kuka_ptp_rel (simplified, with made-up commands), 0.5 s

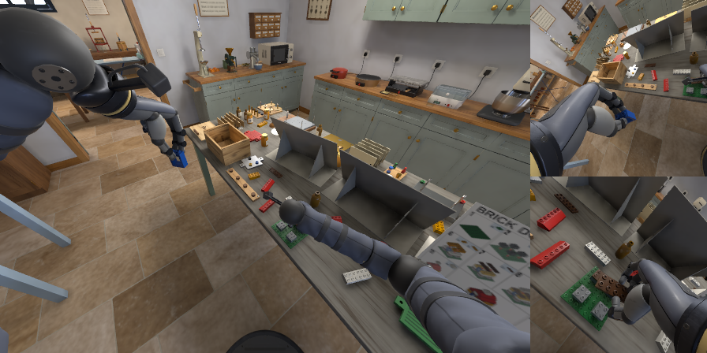R joints 39 23 -62 101 7 -101 95, 530 -122 101, 4 4 -100, 78 -63 1, 16, tips 18 25 107, 18 67 108, 7 45 63, -10 43 56, -22 42 51. L joints 94 55 -56 123 80 -100 55, 463 203 481, 1 0 -100, -99 14 -1, 10, tips 15 -33 124, 24 -58 126, 6 -59 125, -10 -43 56, -22 -42 51. Torso joints 792. Base. Head 0 43. Camera 133 1 709, 73 0 -68, 0 -100 0

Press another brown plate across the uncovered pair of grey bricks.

R: PTP_REL {A1 -2.82, A2 -9.10, A3 0.25, A4 -13.55, A5 -5.16, A6 -0.40, A7 10.26}
R: GRIP(1.0)
L: PTP_REL {A1 -0.01, A2 0.06, A3 0.02, A4 -0.03, A5 0.02, A6 0.03, A7 -0.07}
L: GRIP(0.0)
